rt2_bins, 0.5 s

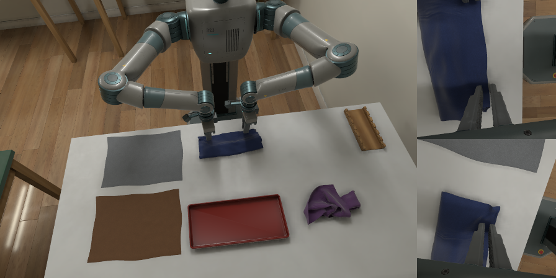R 498 -124 885, 0 0 -100, -100 -9 0, 9. L 481 54 887, 1 0 -100, -100 -9 -1, 16. Base. Camera 1136 -133 1934, -51 1 -86, 11 99 -6

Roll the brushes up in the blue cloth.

0 146 119 141 128 128 128 175 144 140 141 128 128 128 172 128 128 128
